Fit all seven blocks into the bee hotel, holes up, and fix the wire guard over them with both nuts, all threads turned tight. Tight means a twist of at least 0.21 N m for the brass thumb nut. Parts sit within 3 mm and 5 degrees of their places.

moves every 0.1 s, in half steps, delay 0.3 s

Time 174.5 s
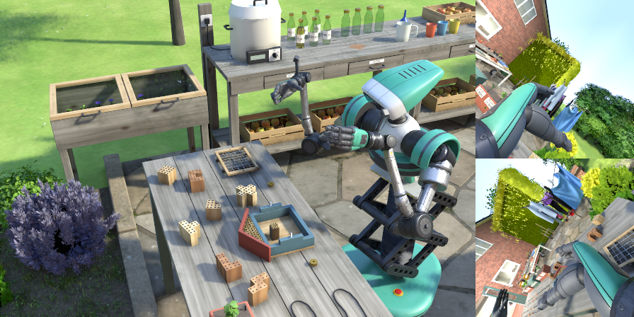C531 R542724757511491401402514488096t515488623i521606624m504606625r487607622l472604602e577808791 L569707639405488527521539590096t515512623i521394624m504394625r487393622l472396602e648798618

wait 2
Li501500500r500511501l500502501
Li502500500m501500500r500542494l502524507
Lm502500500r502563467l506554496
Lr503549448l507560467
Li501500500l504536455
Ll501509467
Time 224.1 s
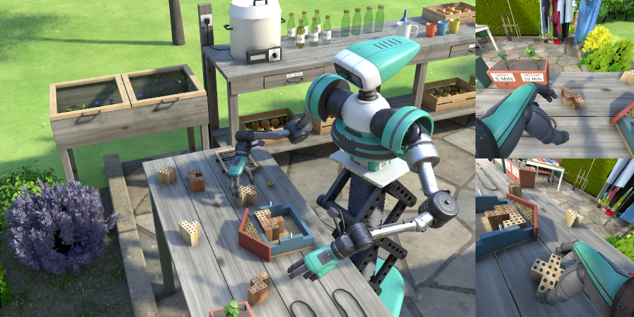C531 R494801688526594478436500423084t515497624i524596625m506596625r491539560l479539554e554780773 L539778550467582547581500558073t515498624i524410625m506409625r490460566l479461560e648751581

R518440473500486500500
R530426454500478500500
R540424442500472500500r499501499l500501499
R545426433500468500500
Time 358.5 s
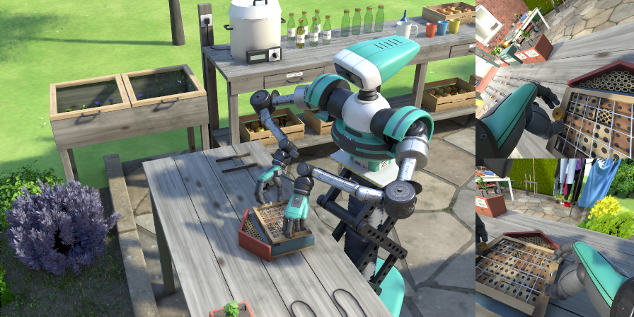C531 R518792656509586451405493469051t516514625i524580625m506580625r490540566l479539560e515742769 L535789606500600500541500591031t515476624i524430626m506430625r490460566l478461559e617742582

Lt500501500i500506500m500505500
Li500506500m500505500
L500502497500502500500t501495499i500502499m500501499r500500499
L500502500500516500500t501489498i499503498m500502498r500500497l501500498
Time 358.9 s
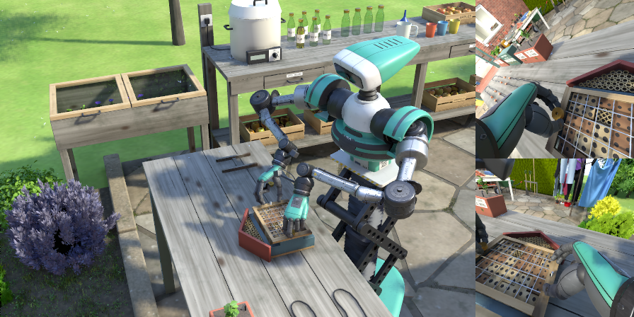C531 R518792656509586451405493469051t516514625i524580625m506580625r490540566l479539560e515742769 L535790606500600500541500591022t515474625i524437626m506436626r490460566l478461559e617742582

L500502500500536500500t501485497i499504498m500503498
Rt495498499 L499500499500566500500t500488497i499505498m500504498r500500497l501500497
L498500496500594500500t500488497i499507498m499506498r500500497e578474472
L500500497500608503500r500500497l500500498
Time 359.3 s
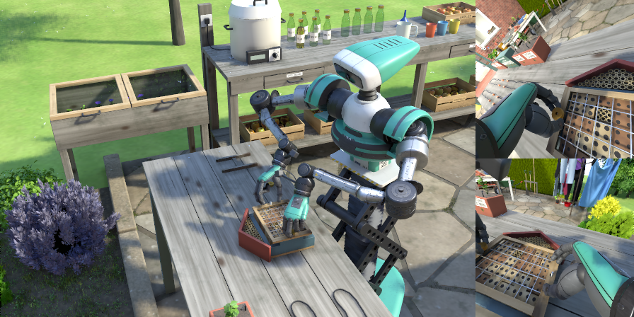C531 R518792656509586450405493469052t516514625i524580625m506580625r490540566l479539560e515742769 L535790607500600500552500585020t516472624i524437625m507436625r490460564l479461558e620741581

L500498497500610503500r500500497l500500498
L500498497500606503500e552468487
L498498496500602503500m500505498r500499497l500499498e522450490
Rt494498500 L497498495500594503500e502458494
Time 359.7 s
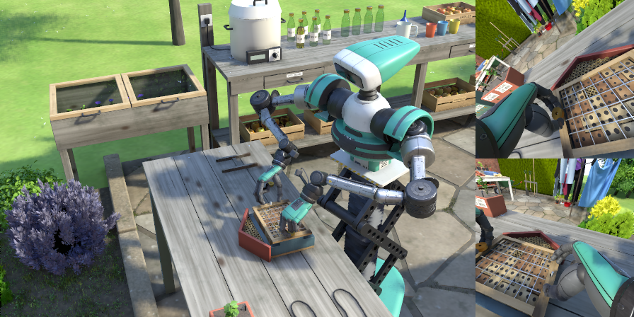C531 R518792656509586450405492469052t516513624i524580625m506580625r490540566l479539560e515742769 L535790607501600499595499531020t516472624i524437625m506437625r490460561l479460555e635736576

L497498495500588503500t499489497r500499498l500499498
L497498495500586503500
L497500495501592501500r499499498l500499498
L496500496500600500500
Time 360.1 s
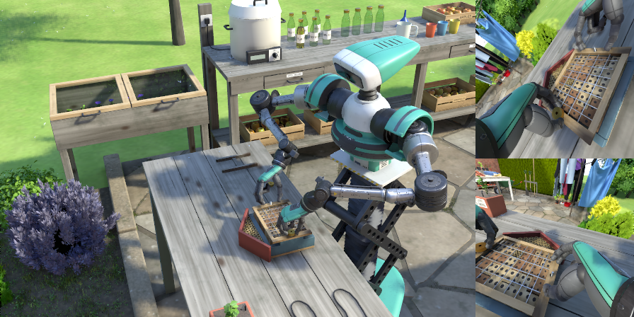C531 R518792656509586450405492469052t516513624i524580625m506580625r490540566l479539560e515742768 L536790607501600499593499463020t516472624i524437626m506437625r490459558l479459553e637729575

Rt494499500 L497500497500606500500e423514518
Rt494499501 L497500497500610500500t497489497r500498500
L497500497500612500500
L499500499500614500500e398498543
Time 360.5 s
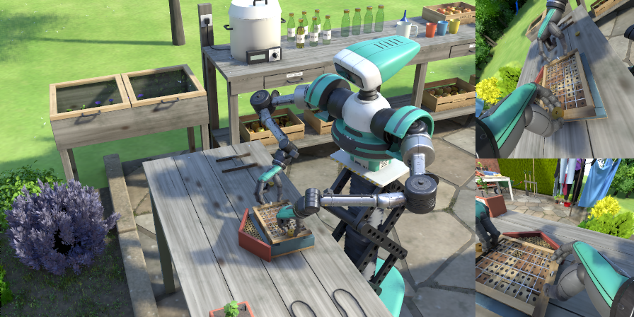C531 R519792656509586450405492469052t515514624i524580625m506580625r490540566l479539560e515742768 L536790607500600499547499412020t516471624i524437626m506436625r490458556l478458551e626733577

L497500500499614499500
L497500500499610499500
L499500501499586499500
L499500501499558499500
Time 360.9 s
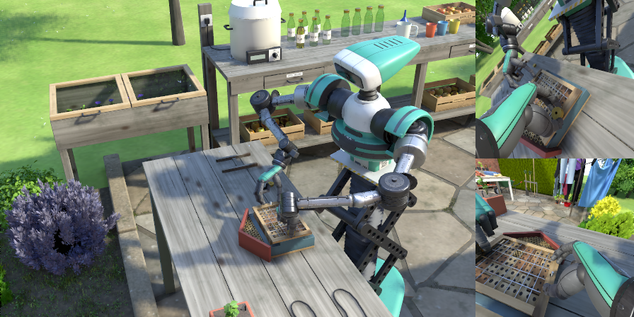C531 R518792656509586451405492469051t515514625i524580625m506580625r490540566l479539560e515742768 L536790607499600500470500405020t514471624i524437626m506436625r490457556l478458551e606733585

Rt495498499 L499500501499532499500
hold
hold
hold
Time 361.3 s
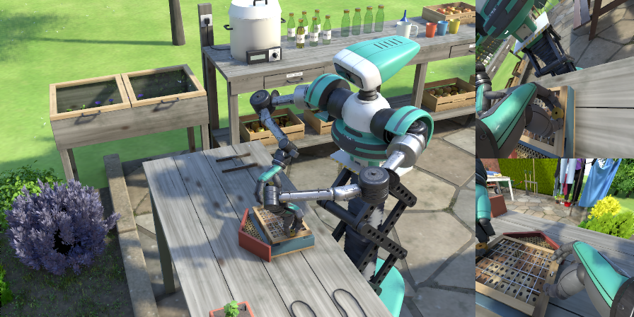C531 R518792656509586451405493469051t515514625i524580625m506580625r490540566l479539560e515742768 L536790607499600500431499428020t514472624i524438625m506436625r490457556l478458551e597733592

L499500499t500494499i499503499m500503499
L499498499500496500500t500499500i500501500m500501500
L499498499500484500500t500501500i500499500m500499500e508494491
L499498499501466499500t500501500i500499500m500498500
L497498497501434499500t500502500i500498500m500498500
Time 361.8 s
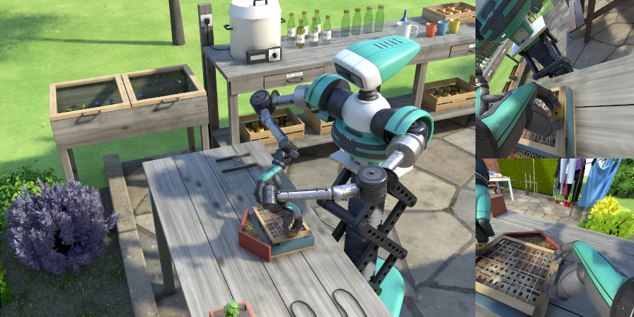C531 R518792656509586451405493469052t515513624i524580625m506580625r490540566l479539560e515742768 L536790607499600500431499428021t514473624i524437626m506436625r490457556l478458551e597733592

L497500497501406501500t500503500i500497500m500498500e572508454
L497500497501390501500t500504500i500493500m500496500r500501502l500501501
L500498497503388500500t501502500i499493499r500502506l501502505
L500500497503388500500t501501500i499497500r500501503l500501504e601498458
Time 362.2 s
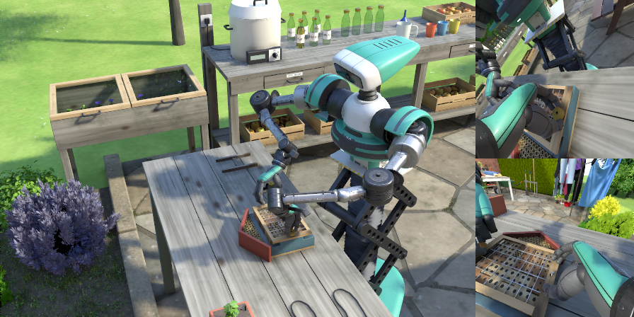C531 R518792656509586450405493469052t516513624i524580625m506580625r490540566l479539560e515742768 L535790607500600499467499406026t514475624i524434626m506433625r490457556l478458551e605733586

Rt495499501 L500500497501388501500r500503504l500501503
L499498499501392501500i500501500r500502504l500500502
L499498499501398501500r500501505
L499500499501404501500l501500502e553472488
